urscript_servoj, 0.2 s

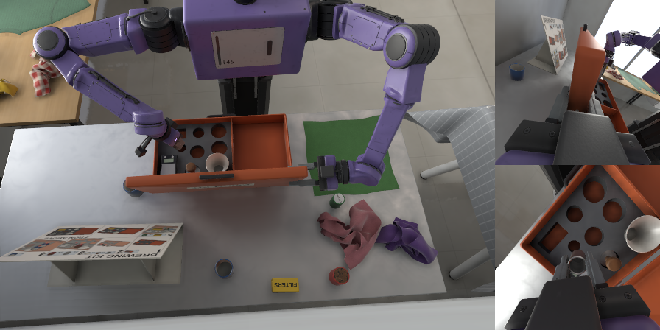R joints 94 89 68 142 -62 -94 -64, 276 -258 117, -20 15 -97, 60 80 0, 31. L joints 125 22 6 101 -145 87 18, 470 101 214, -7 -98 -18, -97 2 25, 34. Torso joints 838. Base. Camera 817 -49 1111, -40 2 -92, 8 100 -1
servoj([1.6329, 1.5616, 1.1817, 2.4698, -1.0736, -1.6427, -1.1235]) # right
rq_move(170) # right
servoj([2.1869, 0.3782, 0.1046, 1.7608, -2.5224, 1.5176, 0.3133]) # left
rq_move(164) # left
set_torso([0.838])
set_base([0.000, 0.000, 0.0000])

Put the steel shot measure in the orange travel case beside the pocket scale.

servoj([1.5770, 1.5702, 1.1177, 2.4779, -1.2096, -1.5497, -1.1569]) # right
rq_move(184) # right
servoj([2.1878, 0.3786, 0.1043, 1.7625, -2.5226, 1.5171, 0.3123]) # left
set_base([0.000, 0.000, 0.0001])
